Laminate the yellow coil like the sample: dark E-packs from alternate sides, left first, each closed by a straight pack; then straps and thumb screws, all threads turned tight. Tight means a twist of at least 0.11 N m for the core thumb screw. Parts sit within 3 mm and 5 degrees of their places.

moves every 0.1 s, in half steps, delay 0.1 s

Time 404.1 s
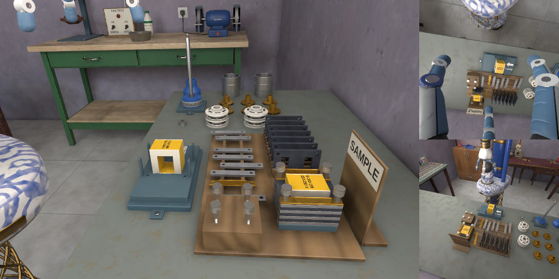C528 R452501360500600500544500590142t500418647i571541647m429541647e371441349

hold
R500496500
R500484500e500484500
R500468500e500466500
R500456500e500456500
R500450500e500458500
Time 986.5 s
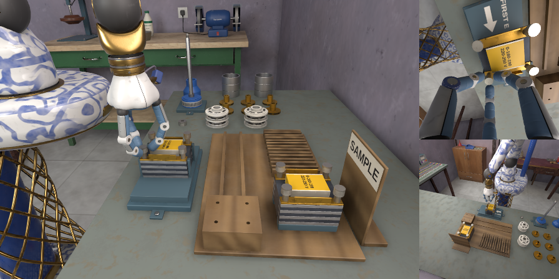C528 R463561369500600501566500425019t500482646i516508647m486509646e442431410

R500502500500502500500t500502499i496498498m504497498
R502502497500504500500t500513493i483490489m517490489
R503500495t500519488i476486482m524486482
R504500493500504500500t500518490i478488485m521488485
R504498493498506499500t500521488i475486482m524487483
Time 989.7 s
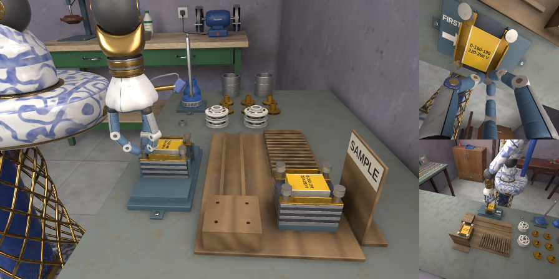C528 R462562369500600500482500402012t500482646i515499645m494508644e447436418

R502498497500502500500t500500499i501503500m497501500
Rt500497499i505505501m492504501
Rt500496499i505507501m490504501
Rt500495499i504508501m490503501
R500500500t500497500i502507501m493501501
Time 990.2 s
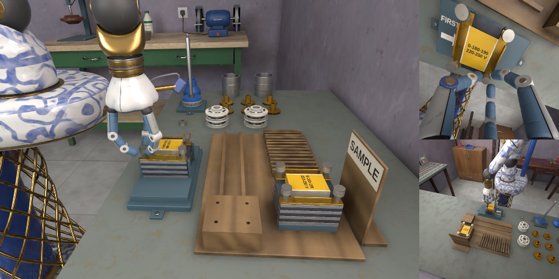C528 R462562368500600500481500402025t500477646i519505646m486511645e447436418

Rt500500501m495500502e501504506
Rt500502501m497500501
hold
Ri500501500
R500498500
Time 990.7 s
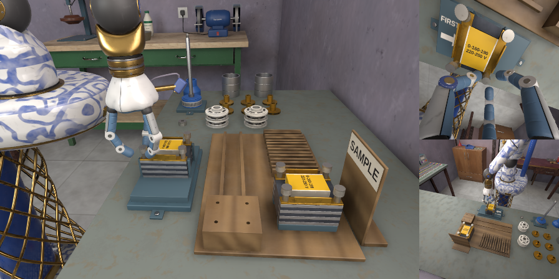C528 R462562368500600500481500402031t500476647i520511646m480512646e447437418

R500490500
R504480500500496500500
R523472500500482500500
R548468499500466500500
R569480498500452500500
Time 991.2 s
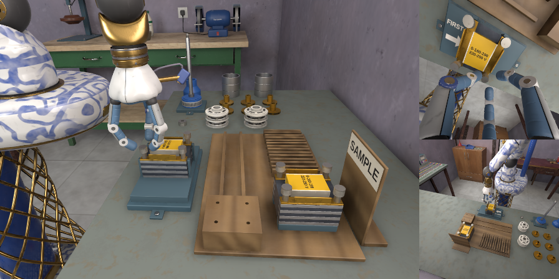C528 R466557368500600500491500400031t500477647i520511646m480512646e445435420

R581496499500446500500
R567508499500454500500
R542512500501470498500
R521508501499486497500
Re504504505
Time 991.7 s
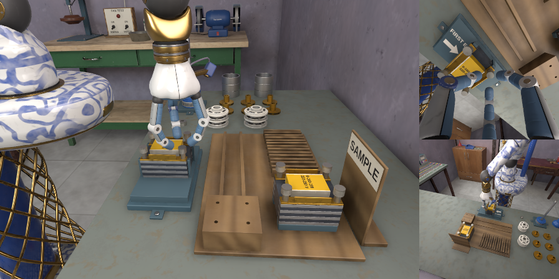C528 R482557368500600500529500404031t500477647i520512646m480512646e450439418

hold
R498498499500500500500
hold
R500500500
hold
hold
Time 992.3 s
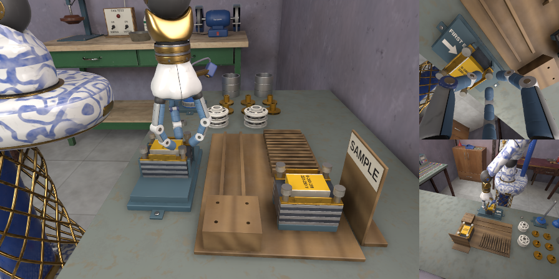C528 R482557368500600500529500404031t500477647i520512646m480512646e450440419

R500504500t500503500i498499500m502499500
R502508501t500504498i496498498m504497498
R502512501t500513494i484491492m516490492
R500514500t500502499i498499499m502499499
R498514499t500509497i490494495m511494495
R500512500t500495504i506504505m494504505
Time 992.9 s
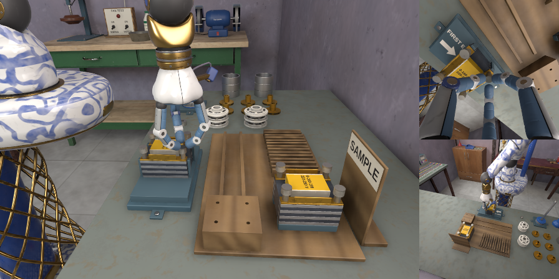C528 R483559368500600500529500404010t500486643i511506642m489506642e452441419

R500506500t500499503i502501504m498501504
R500504500t500499501i500500501m500500501
R500504500t500505498i494497497m506496497
R500502500500502500500t500507497i492495496m509495496
R499500497t500501500i500500501m501499500
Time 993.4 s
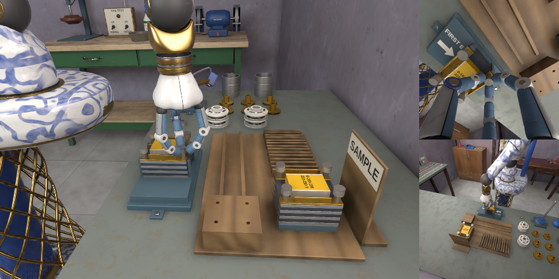C528 R483562368500600500529500404013t500485645i512507644m488507645e453442418

R500500496500502500500t500513493i484491490m517490489
R501500494500504500500t500525484i470483475m530483474
R503500492500506500500t500531477i464480465m536480465
Rt500531478i465481467m534481467
Ri466482468
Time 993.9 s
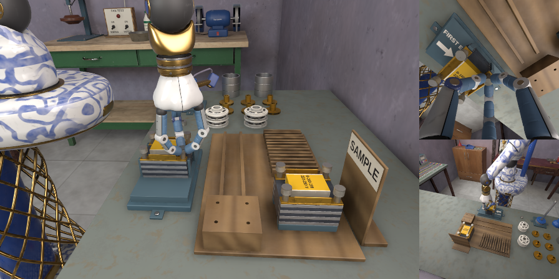C528 R483562367500600500526500404009t500486645i511505644m490505644e453442418

Rm533481468
hold
R501498494498504499500
R500498493498528499500
R500498493500552500500
R499498494500562500500
R499498494499560502500i464485467m531479469e508516521
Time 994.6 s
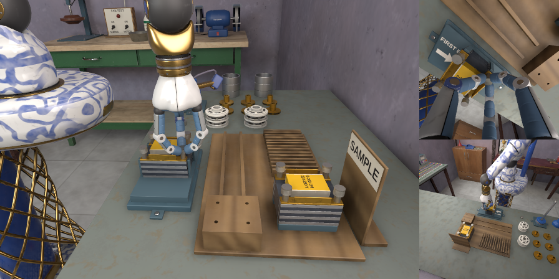C528 R482562367500600500507500400009t500486645i512503644m492506643e454443419

R500498493497538501500i462487467m529478470
R500498493498514499500
Rt500531478i462489468m527476471
hold
R500498493497504501500i462489468m527475471
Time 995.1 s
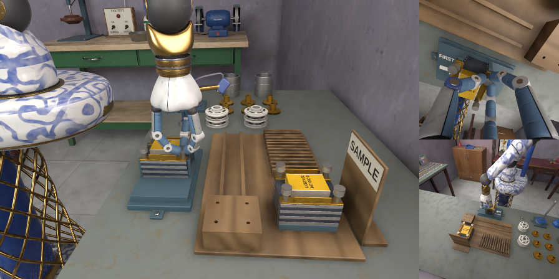C528 R482562367500600501479500402009t500486645i513501644m494508643e455445422

R499498494499522502500
R497498493500542500500t501531478i461490468m526474471
R497498493500552500500
R497498493497552501500t501531478m524473471e507516519
R497498493497532501500
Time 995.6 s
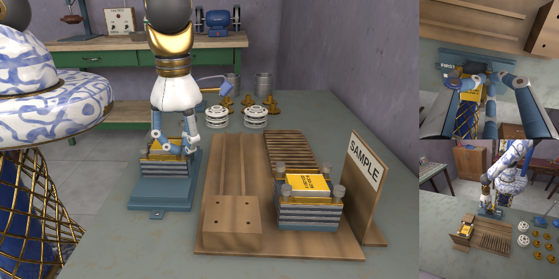C528 R482562368500600501454501411009t500486645i512501644m495508643e456447423

Rt501531478i461491468m524472471
R497498493500504500500
Rt501531477i461492467m523471470
R497498493500504500500t501531477m523470470
R496498495499520502500t501531477i460493467
